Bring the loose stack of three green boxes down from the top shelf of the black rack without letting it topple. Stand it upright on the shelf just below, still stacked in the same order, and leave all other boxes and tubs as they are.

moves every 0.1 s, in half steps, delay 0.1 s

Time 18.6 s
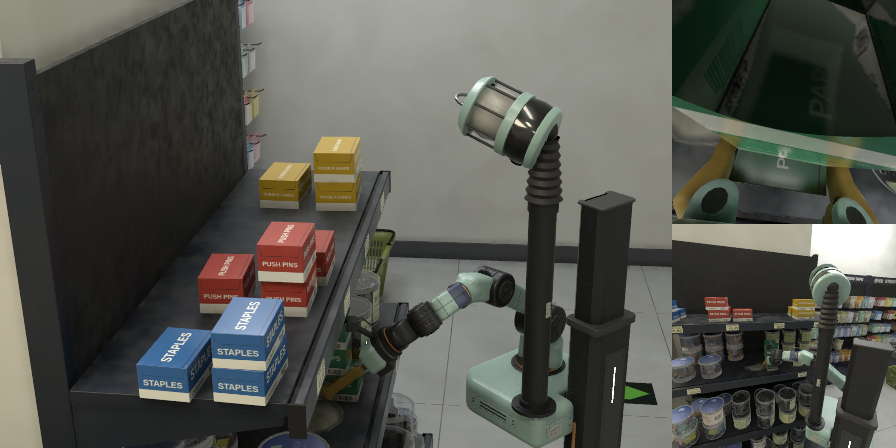C520 R489736677422562512515500599075e572699707

R500502500500500500524
hold
hold
hold
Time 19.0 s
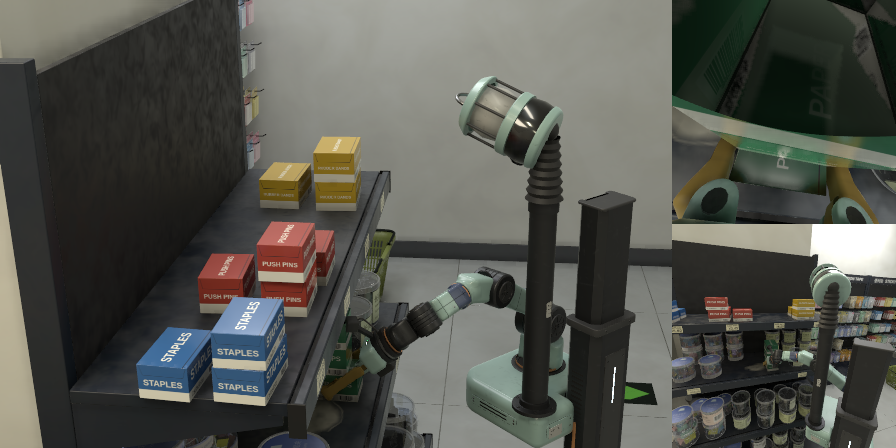C520 R490736677422562512515500599076e572699706

hold
hold
R503498501
R509494500
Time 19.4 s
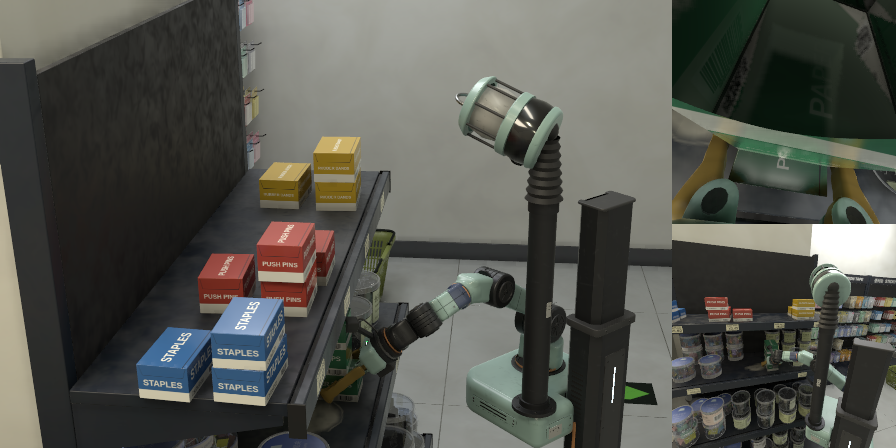C520 R489736677422562512515500599099e572699706

R522488499
R543476493
R561466489500498500500
R566462489500488500500
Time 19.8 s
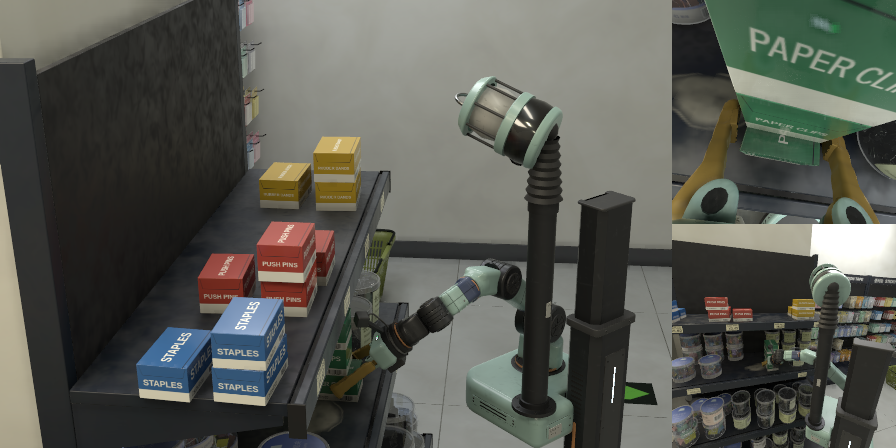C520 R496732676422561511515500599099e575696707

R561466489500478500500
R553470491502470499500
R544474490501466497500
R535474490499464498500
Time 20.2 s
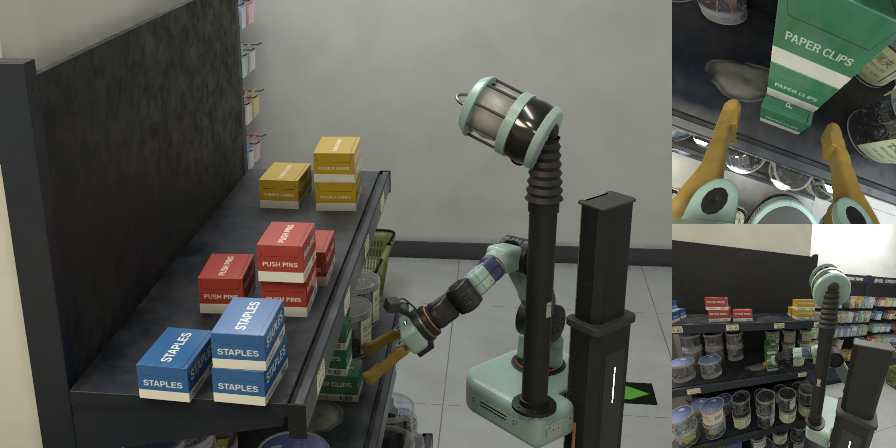C520 R509725674421561498497500600099e586686714

R532474492500462500500
R532474492500462500500
R532472492500462500500
R532472492502462499500
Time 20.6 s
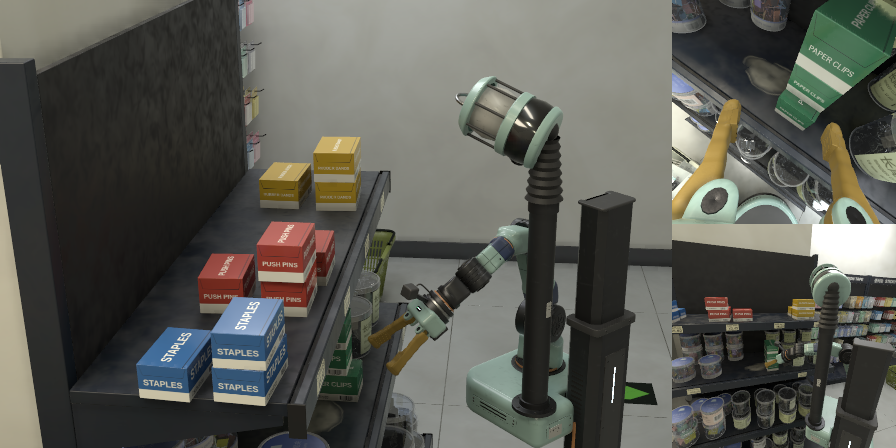C520 R516719672425561475469500595099e593680724

R532470492501464497500
R535466490499468498500
R538466491500472500500
R532472494500480500500
